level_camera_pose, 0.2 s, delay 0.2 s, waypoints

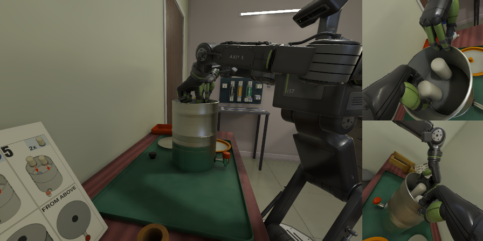R 116 79 766, -14 97 -21, -52 -26 -81, 0, tips 15 41 124, 24 54 126, 5 54 125, -10 43 56, -22 42 51. L 41 103 647, 0 100 1, 54 1 -84, 32, tips 16 -13 125, 15 -77 126, 7 -44 66, -9 -40 59, -22 -41 53. Base. Camera 359, 0 23 97, 100 -1 0
R529520441486597479448474419000t500500500i500500500m500500500r500500500l500500500 L510526412500600501554501416032t500500500i500500500m500500500r500500500l500500500 B500500500

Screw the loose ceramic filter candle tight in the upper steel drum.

R529520441486597479447474419000t502523489i496485494m500486492r500499500 L510526411500600500589500454039t499503500i500492500m500500507r500500504l501502505
